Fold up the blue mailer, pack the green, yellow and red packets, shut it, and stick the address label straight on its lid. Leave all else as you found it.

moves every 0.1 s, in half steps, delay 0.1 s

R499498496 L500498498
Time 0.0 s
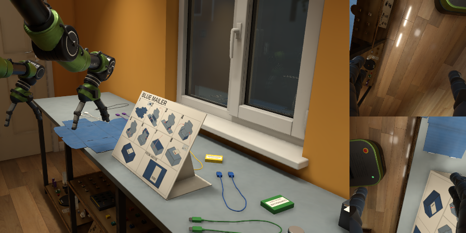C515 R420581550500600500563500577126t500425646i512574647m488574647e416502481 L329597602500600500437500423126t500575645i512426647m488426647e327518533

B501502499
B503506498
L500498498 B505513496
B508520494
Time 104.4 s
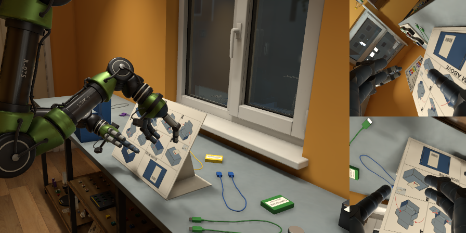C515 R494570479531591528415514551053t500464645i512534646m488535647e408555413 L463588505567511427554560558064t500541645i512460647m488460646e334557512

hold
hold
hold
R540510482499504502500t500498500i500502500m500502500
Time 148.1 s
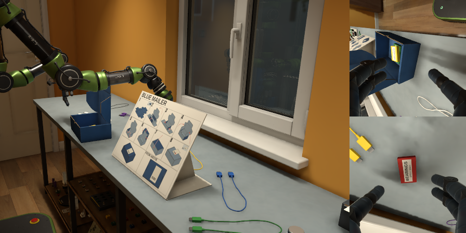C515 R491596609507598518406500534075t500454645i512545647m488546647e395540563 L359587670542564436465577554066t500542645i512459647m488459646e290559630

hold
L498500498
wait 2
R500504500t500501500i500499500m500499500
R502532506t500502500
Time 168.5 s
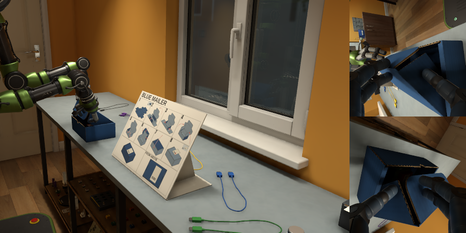C515 R401592605469568567425440526036t500475645i512526646m488530647e333559529 L382587648514553416492585552047t500531644i512465646m488469645e304559640

R506520498499498524500t500494501i500504501m500504500 L494502498510498500500t500502500i500499500m500498501
R504516500499502516500t500492500i500506500m500506499 L492502498514492503500t500505501i500498500m500495501
R502512500498504508500t500497501i500502501m500502500 L488504499516482503500t500507502i500497501m500493502
R498510502494504502500t500494501i500502500 L484506497516474505500t500509502i500497501m500492502
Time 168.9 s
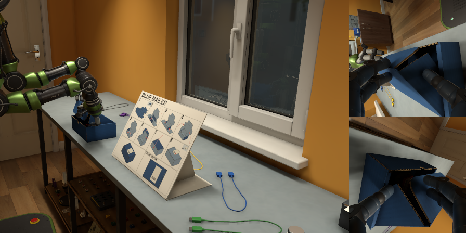C515 R403595604461564566431432526048t500470644i512533647m488538646e337559532 L381588648515557419489582556052t500534644i512464646m488466646e302559639

R498510502494506498500i500499500m500497500 L482506499516470505500t500508501i500497500m500493501
R496510502492506498500t500491502i500499500m500496500 L482506497516468505500t500504500i500497500m500494500
R496510502492506496500t500496502m500499500 L482504497518472505500t500499500i500499500m500498500
R496512502492502490500t500502500i500496499m500497500 L486506497520484507500t500498500
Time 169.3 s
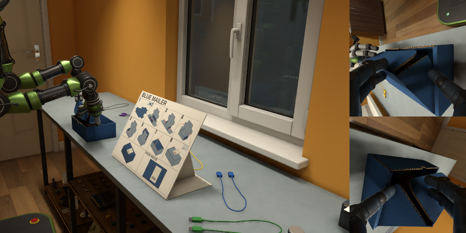C515 R403595604464567565431434529047t500472644i512533647m488538646e337559531 L379589649526564428478577560066t500542645i512461646m488457647e296560635

R494512500495498484500t500506499i500493499m500493500 L492506496520502507500t500496500i500502500m500499500
R492512500495496478500t500507498i500491498m500491499 L494508496520514507500t500495500i500505500m500505500
R492510500495496476500t500502500i500496500m500494500 L496508494522520507500
R490508500497494470500t500501501i500497500m500494500 L496508494530522509500i500503500
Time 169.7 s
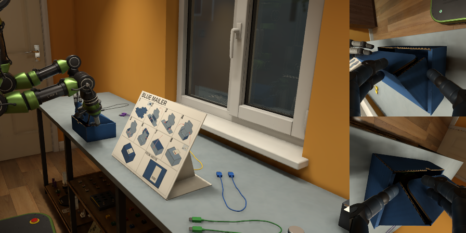C515 R403597604469572562425441530035t500479643i512527645m488535646e334559529 L378590648524572435475569567061t500538645i512463646m488456647e295560634

R490508498501490466500t500499501m500497500 L496508494536522510500t500495499i500505499m500508499
R488506497505486470500i500500499m500500499 L496508494532518509500t500494499i500505500m500509500
R490504496509484480500t500499500m500502500 L498508494526512507500t500493499i500506500m500510500
R488502495512482491500t500497500i500502500m500503500 L498506496518508505500t500493499i500506499m500511499
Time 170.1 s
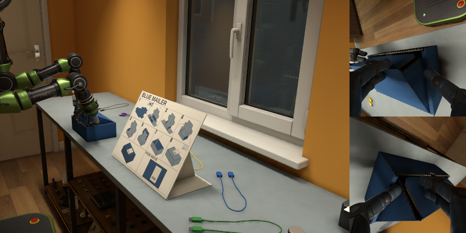C515 R402598604478576561415454526031t500481643i512525645m488533646e329558524 L377591648514583445480556580052t500532645i512468646m488459646e296560634

R490500494514482497500t500496500i500504500m500504500 L498506498514506503500t500493499i500507499m500512499
R492500496510486498500t500494500i500505500m500505500 L498504500510504502500t500505501i500497500m500507500
Rt500486502i500507501m500506500 Lm500506501
Rt500483503i500507501m500503500 L498502500i500495501
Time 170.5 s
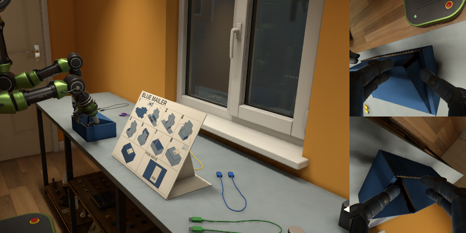C515 R401597604474572564412455515038t500478642i512529645m488537646e327557524 L377592648511586451482550585045t500529645i512469646m488464646e296560634

Rt500480503m500499500 Lm500506500
Rt500478503m500496500 Li500499500
Rt500476503 Li500501500m500506499
Rt500477502
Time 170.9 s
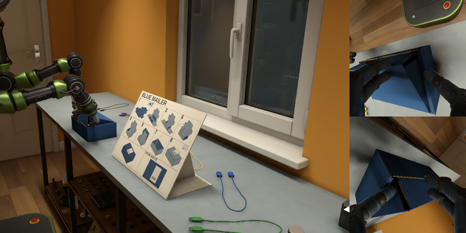C515 R400597604474572564412456514047t500472643i512535646m488537646e327557524 L377592648511587452482550585051t500534645i512466647m488466647e296560634

Rt500478503i500498501m500497501 Lm500505499
R500504498t500479502m500497500
R502494498t500488502i500496500m500496500
R502460498t500500501i500499500m500498500
